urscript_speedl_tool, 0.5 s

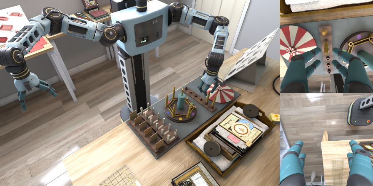R -488 544 537, 0 100 0, 84 0 55, 112, tips 19 -66 131, 19 66 131, -19 66 131, -19 -66 131. L 337 754 738, 0 100 0, -87 0 -50, 28, tips 19 23 131, 19 -22 131, -19 -23 131, -19 23 131. Base. Camera 870, -5 71 70, 100 7 0

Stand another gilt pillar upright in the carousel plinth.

speedl(in_tool([0.000, 0.000, 0.000, 0.00, 0.00, 0.00]), a=5) # right
rq_move(0) # right
set_thumb([0.000, 0.000, 0.000]) # right
set_index([0.000, 0.000, 0.000]) # right
set_middle([0.000, 0.000, 0.000]) # right
set_ring([0.000, 0.000, 0.000]) # right
speedl(in_tool([0.001, -0.001, 0.012, 0.00, 0.00, 0.00]), a=5) # left
rq_move(234) # left
set_thumb([0.000, -0.015, 0.000]) # left
set_index([0.000, 0.016, 0.000]) # left
set_middle([0.000, 0.014, 0.000]) # left
set_ring([0.000, -0.015, 0.000]) # left
set_base([0.000, 0.000, 0.000])
